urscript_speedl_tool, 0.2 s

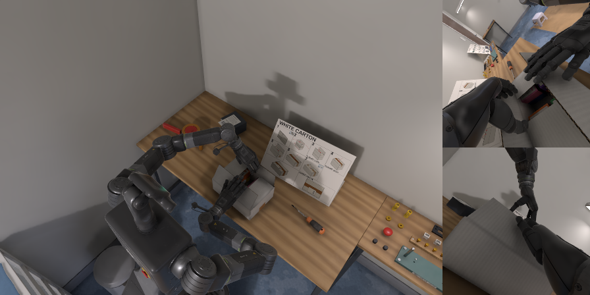R 13 1376 798, 46 68 57, 43 -73 53, 29, tips 56 104 74, 27 143 97, 4 152 104, -17 144 98, -40 124 84. L 80 1298 905, 13 98 13, -70 0 72, 68, tips 15 -9 125, 21 -91 126, 4 -92 125, -13 -93 122, -28 -92 108. Base. Camera 2273, -3 78 62, 100 3 0

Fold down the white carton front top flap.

speedl(in_tool([0.000, 0.000, 0.004, 0.00, 0.00, 0.00]), a=5) # right
rq_move(185) # right
set_thumb([0.000, 0.000, 0.000]) # right
set_index([-0.001, -0.006, 0.005]) # right
set_middle([0.001, 0.006, -0.002]) # right
set_ring([0.000, 0.000, 0.000]) # right
set_little([0.000, -0.003, 0.002]) # right
speedl(in_tool([-0.089, 0.140, -0.132, 0.00, -0.56, -0.03]), a=5) # left
rq_move(98) # left
set_thumb([-0.005, 0.009, 0.000]) # left
set_index([0.000, 0.031, 0.001]) # left
set_middle([0.000, 0.009, 0.002]) # left
set_ring([0.000, 0.033, 0.000]) # left
set_little([0.000, 0.008, -0.001]) # left
set_base([0.000, 0.000, 0.00])
